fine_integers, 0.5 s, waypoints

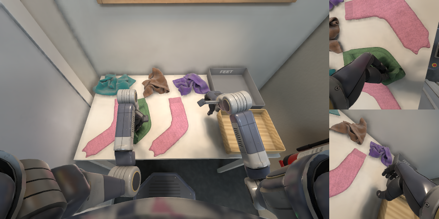R 466 -219 944, 0 0 -100, 100 1 0, 50, tips 15 14 125, 21 79 126, 4 79 125, -13 80 122, -27 82 110. L 387 159 851, -44 42 -80, -57 56 61, 0, tips 14 -37 126, 21 -51 126, 4 -52 126, -13 -47 122, -28 -49 109. Base. Head 0 58. Camera 102 -1 1509, 53 0 -85, 0 -100 0
46566,-21918,94371,22059,22324,58,5045,1455,1391,12468,2141,7935,12583,428,7938,12516,-1262,7967,12178,-2735,8162,10969,38669,15893,85097,10650,-25451,-8568,0,1421,-3692,12592,2140,-5110,12588,440,-5220,12585,-1266,-4687,12182,-2759,-4891,10943,0,0,0,-12,10122

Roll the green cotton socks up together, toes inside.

46564,-21913,94370,22036,22343,63,5010,1464,1400,12470,2137,7940,12580,442,7954,12508,-1259,7973,12174,-2728,8181,10966,39995,14504,82699,10354,-24745,-9754,0,1660,-6100,11704,2012,-3911,12106,439,-4683,12293,-1266,-4681,12182,-2772,-4943,10941,0,-4,1,-12,10122
